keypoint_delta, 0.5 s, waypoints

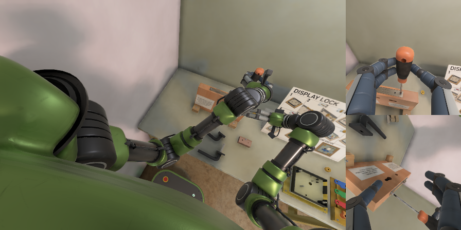R 357 592 331, -78 41 47, -56 -79 -24, 90, tips 0 -54 145, 12 53 147, -12 53 146. L 352 454 429, 32 33 89, 94 2 -35, 25, tips 0 22 144, 12 -21 146, -12 -20 146. Base. Camera 825, 0 88 48, 100 0 0

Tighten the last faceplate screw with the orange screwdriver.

R501500501497497498502504501t500500500i500500500m500500500 L426504576605499342672500368t500473489i500525489m500525490 B500500500
